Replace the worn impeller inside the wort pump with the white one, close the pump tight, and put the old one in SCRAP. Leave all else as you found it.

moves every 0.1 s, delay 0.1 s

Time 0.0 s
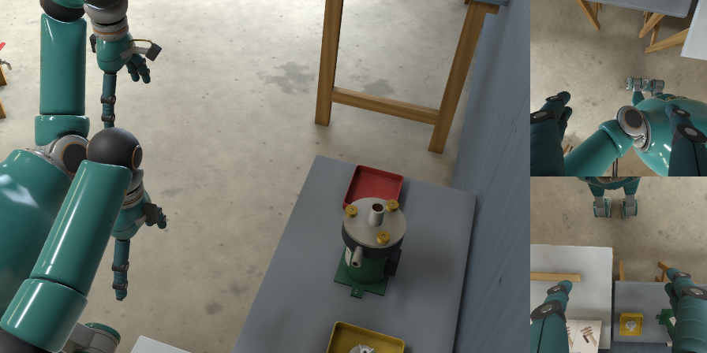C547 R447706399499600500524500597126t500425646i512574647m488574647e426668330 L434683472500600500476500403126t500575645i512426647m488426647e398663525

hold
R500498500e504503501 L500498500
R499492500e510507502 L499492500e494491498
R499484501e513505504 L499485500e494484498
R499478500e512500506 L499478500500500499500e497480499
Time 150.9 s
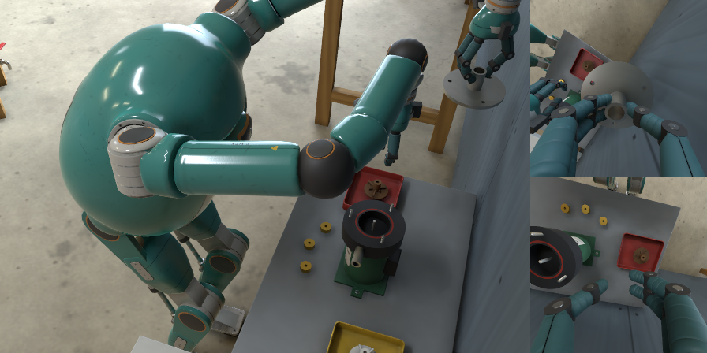C547 R562721473500600500508500600028t500477645i512522646m488522646e522669413 L606683495500600500598500519018t500517645i512483646m488481646e555646545

R490500447e480503455
R490500447e478503458
R490499446e475501460
R489500446e473503462
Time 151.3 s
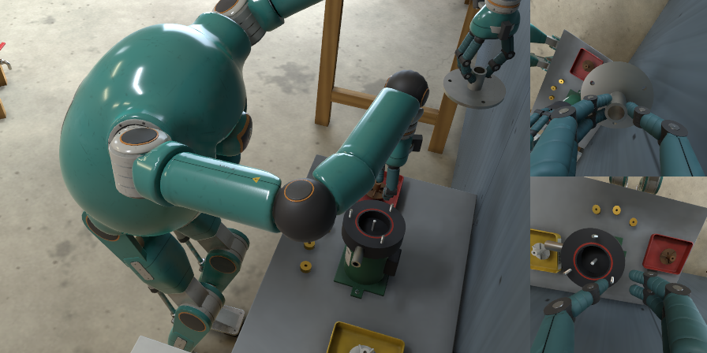C547 R558721449501600500508500600028t500477645i512522646m488522646e514670393 L606683495500600500598500519018t500517645i512483646m488481646e555646545

R490499447e471502465
R490500447e471502469
R490500446e468501470
R490500446e469501474
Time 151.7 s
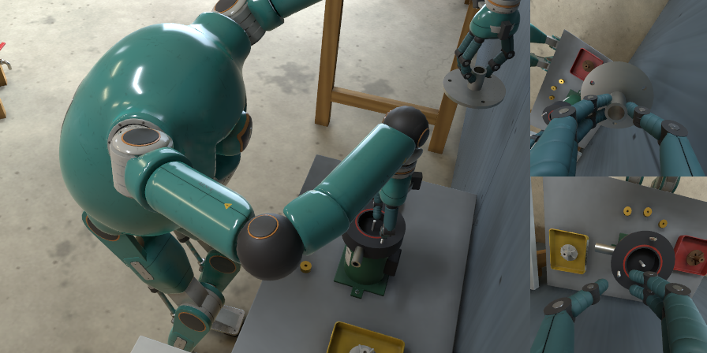C547 R554721426500600500508500600028t500477645i512522646m488522646e501671377 L606683495500600500598500519018t500517645i512483646m488481646e555646545

R490499447e469501477
R490501447e470501480
R490505448e470502482
R491515452
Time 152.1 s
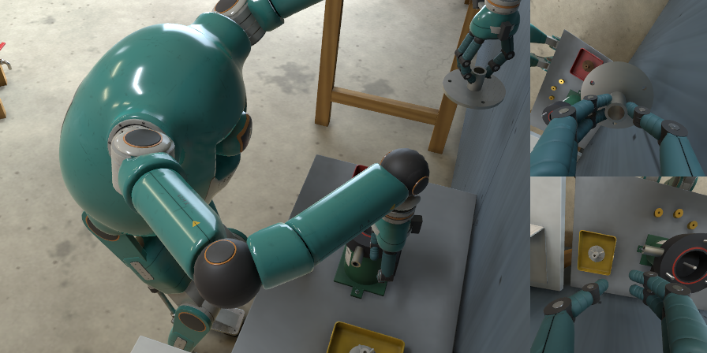C547 R550721402500600500508500600028t500477645i512522646m488522646e487672366 L606683495500600500598500519018t500517645i512483646m488481646e555646545

R492527459499499500500
R494541472
R497549485
R499552494
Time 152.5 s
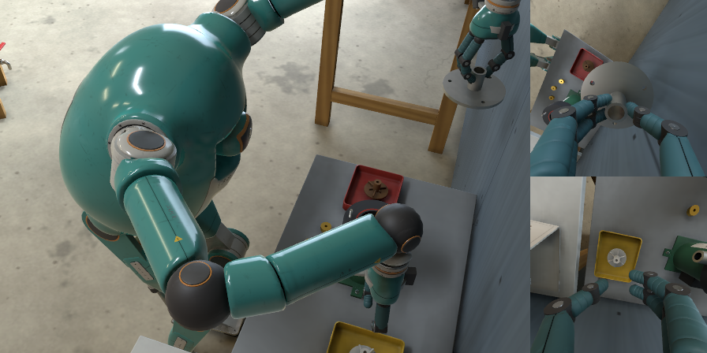C547 R547735387500600500507500600028t500477645i512522646m488522646e478676361 L606683495500600500598500519018t500517645i512483646m488481646e555646545

R500548499
R500537500e503512500
R500526500 Lt500474488i500522490m500527487
R500519501
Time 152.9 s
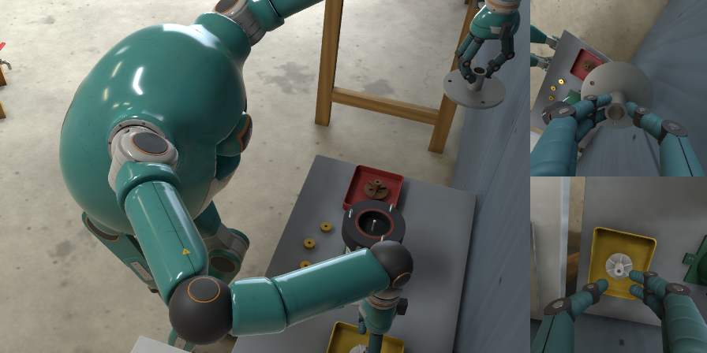C547 R547754386500600500508500600028t500477645i512522646m488522646e478684360 L606683495500600500598500519018t500517645i512483646m488481646e555646545

R499514501
R499508500
hold
hold
